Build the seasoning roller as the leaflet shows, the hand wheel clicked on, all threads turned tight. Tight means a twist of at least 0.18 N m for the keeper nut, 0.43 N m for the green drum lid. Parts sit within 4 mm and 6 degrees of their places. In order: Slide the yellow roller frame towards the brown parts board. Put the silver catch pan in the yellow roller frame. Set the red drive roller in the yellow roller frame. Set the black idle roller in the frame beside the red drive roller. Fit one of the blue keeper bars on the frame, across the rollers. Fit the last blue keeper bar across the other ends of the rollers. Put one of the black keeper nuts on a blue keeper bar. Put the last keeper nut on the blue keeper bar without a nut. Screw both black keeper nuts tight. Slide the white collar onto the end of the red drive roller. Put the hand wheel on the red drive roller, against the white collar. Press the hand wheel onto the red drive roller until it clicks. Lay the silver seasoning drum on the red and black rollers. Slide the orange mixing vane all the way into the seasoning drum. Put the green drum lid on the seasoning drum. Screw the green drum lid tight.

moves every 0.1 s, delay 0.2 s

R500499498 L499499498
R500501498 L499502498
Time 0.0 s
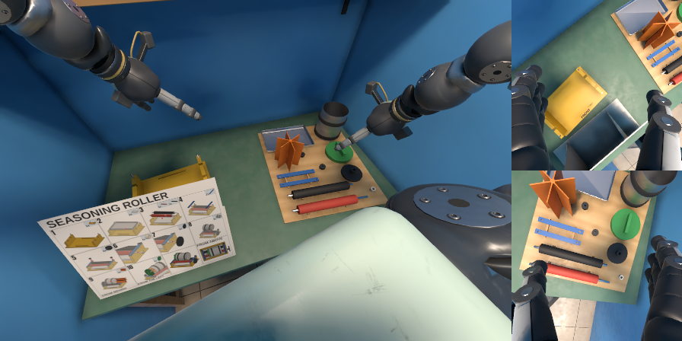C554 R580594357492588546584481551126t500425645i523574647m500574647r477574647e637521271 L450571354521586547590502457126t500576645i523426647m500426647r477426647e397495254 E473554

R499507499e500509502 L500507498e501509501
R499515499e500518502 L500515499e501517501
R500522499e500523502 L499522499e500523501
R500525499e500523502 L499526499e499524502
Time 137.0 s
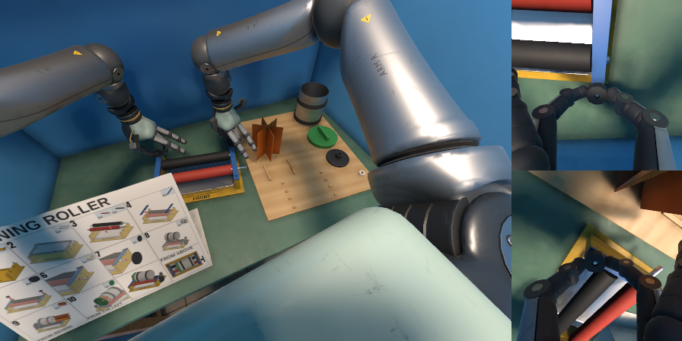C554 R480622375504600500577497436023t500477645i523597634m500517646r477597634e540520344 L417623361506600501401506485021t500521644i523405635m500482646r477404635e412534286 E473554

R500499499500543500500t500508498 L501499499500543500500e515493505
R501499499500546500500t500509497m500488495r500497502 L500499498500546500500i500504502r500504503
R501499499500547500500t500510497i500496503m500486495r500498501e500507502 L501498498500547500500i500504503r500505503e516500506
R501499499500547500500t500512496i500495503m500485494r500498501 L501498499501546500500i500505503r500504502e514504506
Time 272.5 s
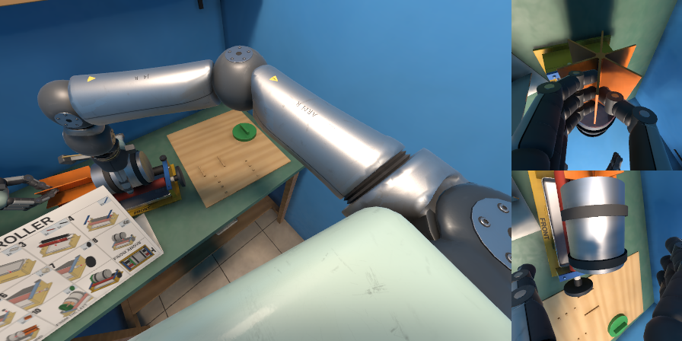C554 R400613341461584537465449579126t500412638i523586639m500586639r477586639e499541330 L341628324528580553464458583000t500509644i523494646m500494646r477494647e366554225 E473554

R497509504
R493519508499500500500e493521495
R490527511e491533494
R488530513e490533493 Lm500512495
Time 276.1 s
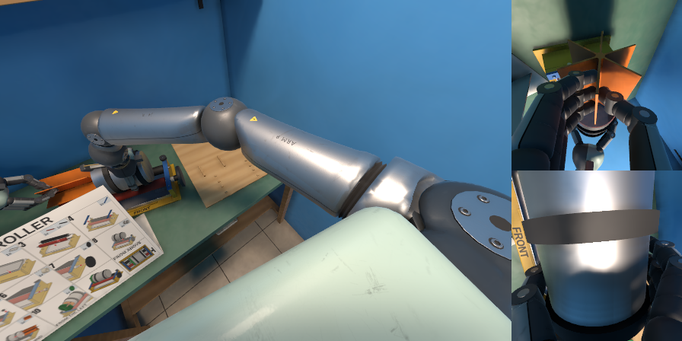C554 R390635351461585536465450579115t500432646i523564647m500564647r477573647e492558322 L341628324528580553464458583000t500509644i523493646m500494646r477494646e366554224 E473554

Rr500484504
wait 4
R502499500
Rm500475502r500486504
hold
hold
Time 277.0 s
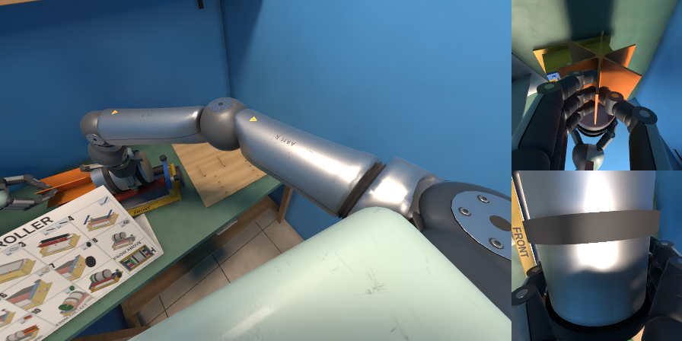C554 R390635351461585536465450579114t500433646i523563647m500564647r477569647e492558322 L341628324528580553464458583000t500509644i523493646m500494646r477494646e366554225 E473554

hold
L503497499500500501500
L508493498496498508500
L512488497493495514500
L513489499496496511500
L511494501499499504500
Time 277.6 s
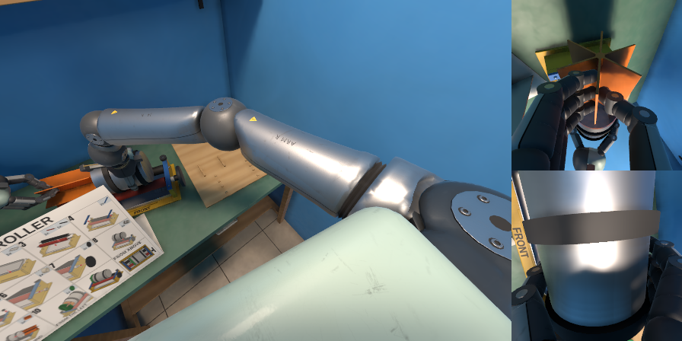C554 R390635351461585536465450579114t500433646i523563647m500564647r477569647e492558322 L342627323523583551465458584000t500509644i523493646m500494646r477494646e366554223 E473554

R502500500 L509499503
L509499504
L507497501
L505494498
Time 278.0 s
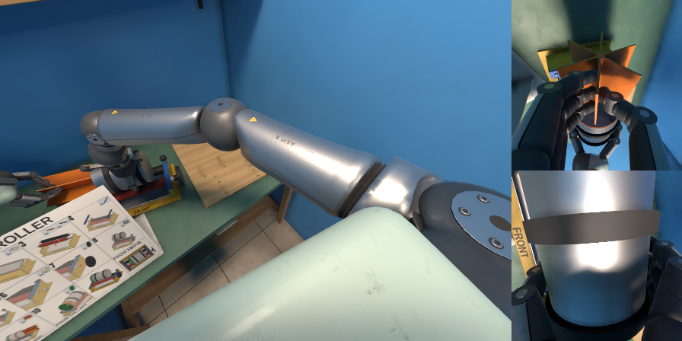C554 R390635351461585536465450579114t500433646i523563647m500564647r477569647e492559322 L346625324514587548466459584000t500509644i523493646m500494646r477494646e365552220 E473554

Ri500475502r500487504 L504493497
L505494498
L505497500501501498500
L505500502501501497500
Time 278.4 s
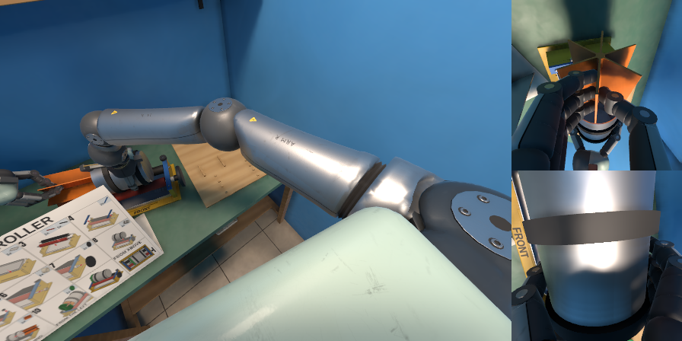C554 R390635351461585536465450579113t500433646i523563647m500564647r477569647e491558322 L348623324514587548466459584000t500509644i523493646m500494646r477494646e365552219 E473554

L505502503501502497500
L504503504502502496500
L503504504503503495500
L502505503503504494500
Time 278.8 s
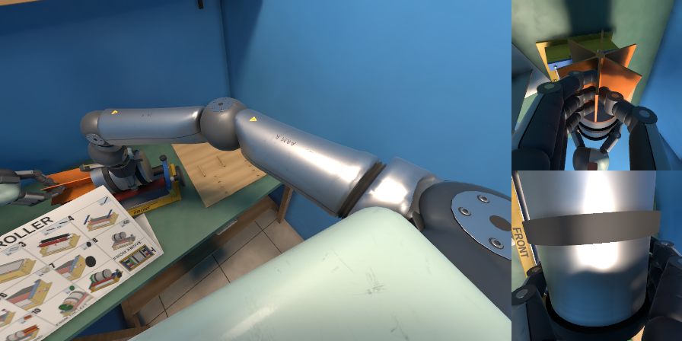C554 R390635351461585536465450579113t500433646i523563647m500564647r477569647e492558322 L349624325518585549466459585000t500509644i523493646m500494646r477494646e365552220 E473554

L501506503503504494500
L501506503503503494500
L501503502
Rm500474502r500488504
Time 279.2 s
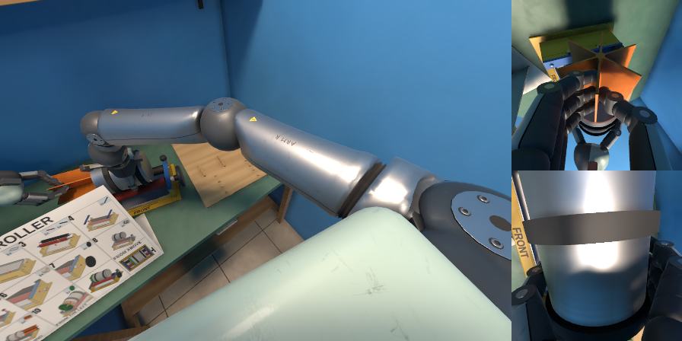C554 R390635351461585536465450579113t500433646i523563647m500564647r477569647e492558322 L349627327528581551467458585000t500509644i523493646m500494646r477494646e366554223 E473554

hold
hold
hold
hold
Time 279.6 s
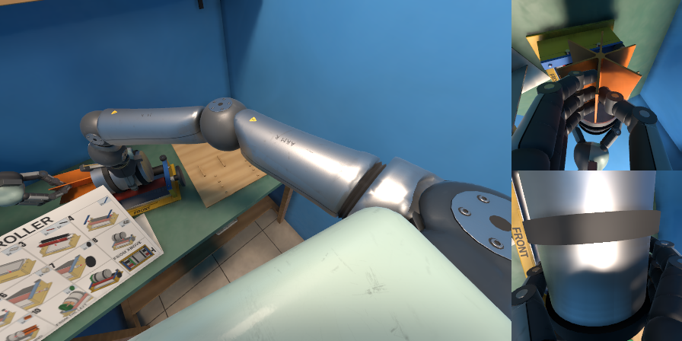C554 R390635351461585536465450579113t500433646i523563647m500564647r477570647e492558322 L349628327530580552467458584000t500509644i523493646m500494646r477494646e366555225 E473554

hold
hold
hold
hold
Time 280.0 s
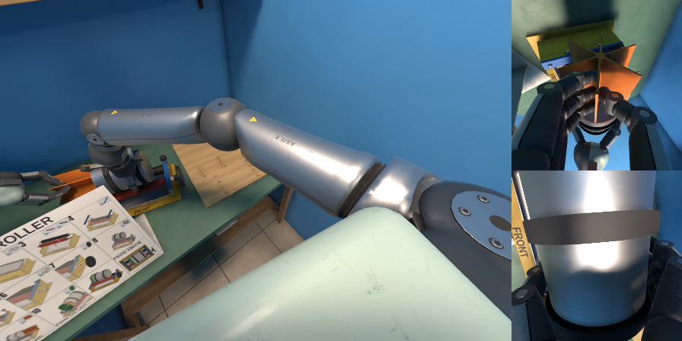C554 R390635351461585536465450579113t500433646i523564647m500564647r477570647e492558322 L349628327529580552467458584000t500509644i523493646m500494646r477494646e366555225 E473554

hold
hold
hold
L511499503
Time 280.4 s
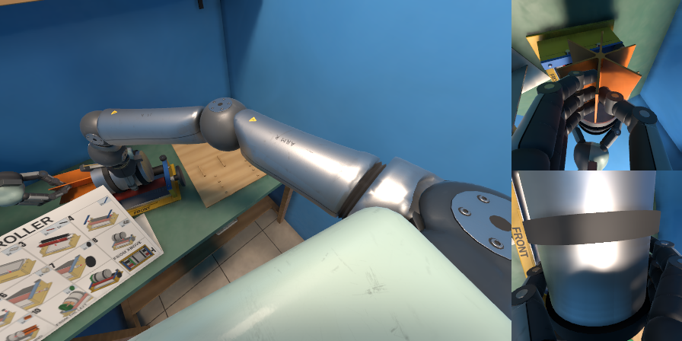C554 R390635351461585536465450579113t500433646i523564647m500564647r477570647e491558322 L349628327529580552467458584000t500509644i523493646m500494646r477494646e366555225 E473554

L520499507
L524499509
L524499510
Rm500473503r500489504 L524499510500501500500
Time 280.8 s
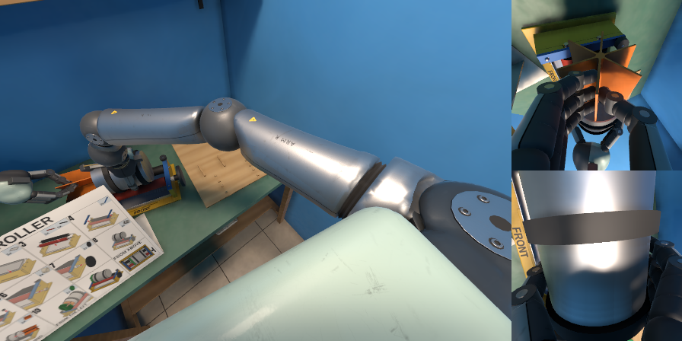C554 R390635351461585536465450579113t500433646i523564647m500564647r477570647e492558322 L354628329529580552467458584000t500509644i523493646m500494646r477494646e366556224 E473554

L521499508
L514499505
hold
hold
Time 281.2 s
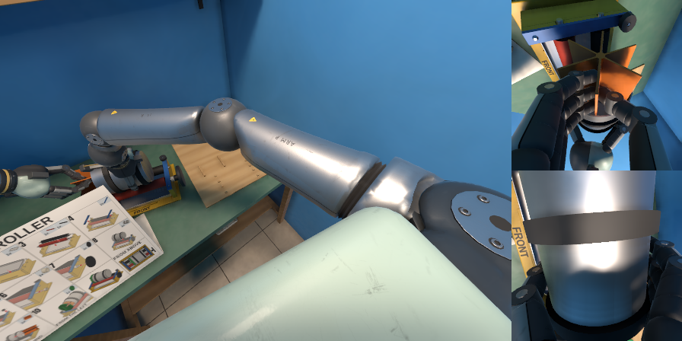C554 R390635351461585536465450579113t500433646i523564647m500564647r477571647e491558322 L363628333530581551467458585000t500509644i523493646m500494646r477494646e366557225 E473554

hold
hold
hold
L501499500
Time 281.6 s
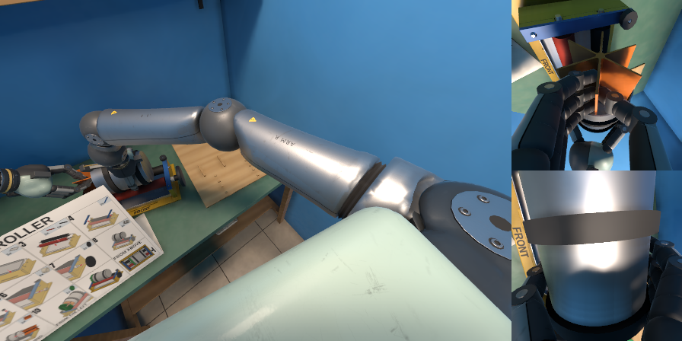C554 R390635351461585536465450579113t500433646i523564647m500564647r477572647e491558322 L363628334530580551467458585000t500509644i523493646m500494646r477494646e366557225 E473554

hold
hold
hold
Lt500488494i500507497m500506497r500508496
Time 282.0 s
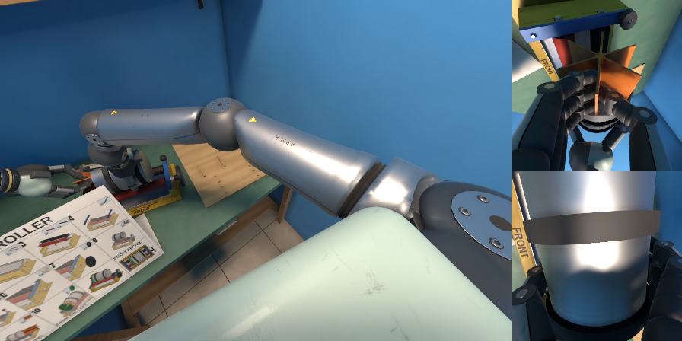C554 R390635351461585536465450579113t500433646i523564647m500564647r477572647e491558322 L363628334530580551467458585000t500509644i523493646m500494646r477494646e366557226 E473554

Lt500500501i500501500m500501500r500501500
Lt500501500i500499500m500499500r500499500
hold
Lt500500499i500499500m500499500r500499500
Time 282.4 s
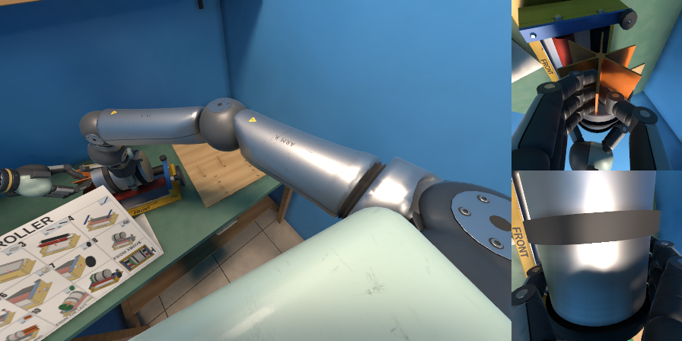C554 R390635351461585537465450579113t500433646i523564647m500564647r477572647e491558322 L363628334530580551467458585000t500510645i523493647m500493647r477494647e366557226 E473554

Lt500501499i500499499m500499499
Lt500504499i500495499m500495499r500495499
Rt500542501i500474502m500472502r500489503 Lt500507500i500494500m500493500r500492500
Lr500493500
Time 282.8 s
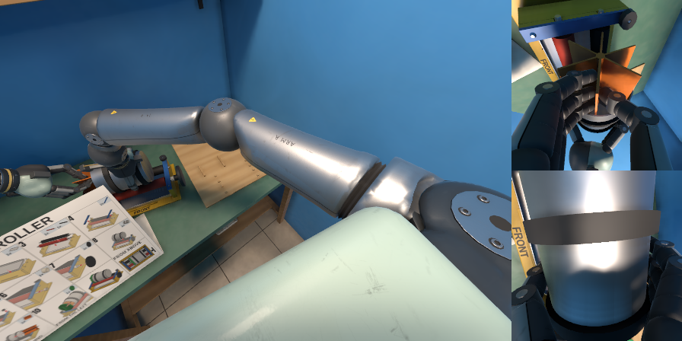C554 R390635351461585536465450579113t500433646i523564647m500564647r477572647e491558322 L363628334530580551467458585002t500512644i523491646m500492646r477492647e366557226 E473554

Lt500503501
L495499496
L483499491i500499500
L472500488
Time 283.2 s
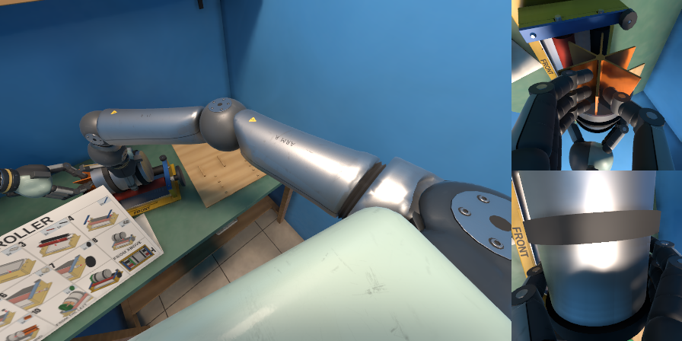C554 R390635351461585536465450579113t500433646i523564647m500564647r477570647e491558322 L363628334530580551467458585014t500517645i523486646m500485646r477485647e366557226 E473554

L468501488
L471507495
L478516508
L491519518
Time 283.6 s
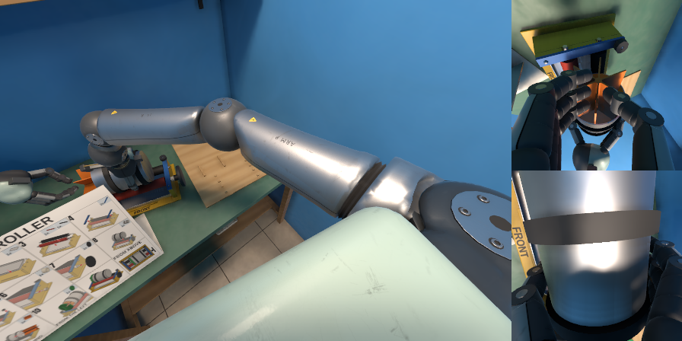C554 R390635351461585536465450579113t500433646i523564647m500564647r477570647e491558322 L350629329530580551467458585014t500517645i523485646m500485646r477485647e366556226 E473554

L505517521
L515511518
L519504512
L521499509
